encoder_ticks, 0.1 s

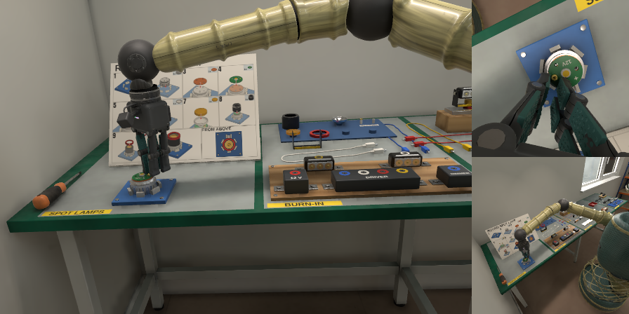R joints 110 1 70 67 117 80 -42, 825 205 64, 0 0 -100, 97 22 0, 13. Torso joints 397. Base. Camera 62 479 367, 79 -51 -35, -56 -82 -7
3298,2057,2840,2813,3374,2961,1567,13,397,0,0,2048

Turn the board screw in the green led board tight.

3299,2057,2837,2815,3377,2959,1590,7,397,0,0,2048
